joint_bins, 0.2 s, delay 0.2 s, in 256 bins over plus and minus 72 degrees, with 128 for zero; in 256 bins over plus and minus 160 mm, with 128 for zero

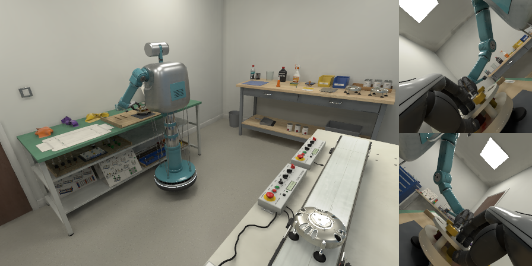R joints 33 24 -44 61 128 -67 -106, 432 -50 90, 0 72 -70, 0 70 72, 14, tips 15 30 124, 24 58 125, 7 60 125. L joints 32 24 -40 61 125 -70 -104, 433 66 91, 0 -71 -70, 0 70 -71, 16, tips 15 -27 124, 24 -56 125, 7 -59 126. Torso joints 411. Base. Camera -1534 1245 739, 62 -67 -41, -75 -66 -4

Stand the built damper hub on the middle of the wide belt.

128 131 128 136 127 131 133 0 129 132 126 127 126 127 128 126 128 127 131 129 136 128 130 133 1 128 126 127 128 129 128 128 129 127 128 128 128 128
